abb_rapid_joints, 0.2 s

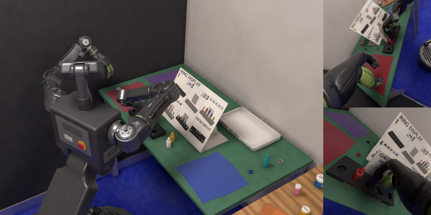R joints 103 2 -113 105 -121 92 -50, 461 26 79, 15 -4 -99, 91 -37 15, 22, tips 15 26 124, 23 63 126, 7 64 126, -10 40 65, -22 40 58. L joints 63 56 -29 84 97 -100 -42, 485 341 207, -2 0 -100, -39 92 0, 36, tips 14 -22 124, 21 -72 125, 4 -73 125, -10 -38 59, -21 -38 54. Torso joints 358. Base. Camera -847 -1016 1347, 66 47 -59, 58 -81 1
T_ROB_R: MoveAbsJ [102.8,1.5,-113.4,105.0,-121.2,91.6,-49.8], vmax, fine, tool0;
T_ROB_R: g_MoveTo 22.0;
T_ROB_R: Set_thumb [14.6,26.4,124.2];
T_ROB_R: Set_index [23.4,63.0,126.1];
T_ROB_R: Set_middle [6.6,63.7,125.5];
T_ROB_R: Set_ring [-9.8,40.4,64.7];
T_ROB_R: Set_little [-21.7,39.6,58.3];
T_ROB_L: MoveAbsJ [62.8,56.0,-29.2,83.8,97.3,-99.5,-42.4], vmax, fine, tool0;
T_ROB_L: g_MoveTo 35.9;
T_ROB_L: Set_thumb [14.0,-21.6,123.9];
T_ROB_L: Set_index [21.1,-72.4,125.2];
T_ROB_L: Set_middle [4.1,-72.8,125.0];
T_ROB_L: Set_ring [-9.5,-37.6,59.3];
T_ROB_L: Set_little [-21.0,-37.7,54.5];
Set_torso [358.4];
Set_base [0.0,0.0,0.0];

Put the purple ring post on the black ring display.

T_ROB_R: MoveAbsJ [102.5,1.4,-113.6,104.9,-121.3,91.6,-49.7], vmax, fine, tool0;
T_ROB_R: g_MoveTo 19.2;
T_ROB_R: Set_thumb [14.9,28.8,124.4];
T_ROB_R: Set_index [23.2,61.6,125.8];
T_ROB_R: Set_middle [6.7,63.5,125.4];
T_ROB_R: Set_ring [-9.8,40.4,64.8];
T_ROB_R: Set_little [-21.4,39.7,58.1];
T_ROB_L: g_MoveTo 35.5;
T_ROB_L: Set_thumb [14.0,-21.0,123.7];
T_ROB_L: Set_index [20.7,-72.0,125.1];
T_ROB_L: Set_ring [-9.7,-37.9,59.0];
T_ROB_L: Set_little [-20.5,-37.6,54.6];
Set_base [0.0,0.1,0.0];
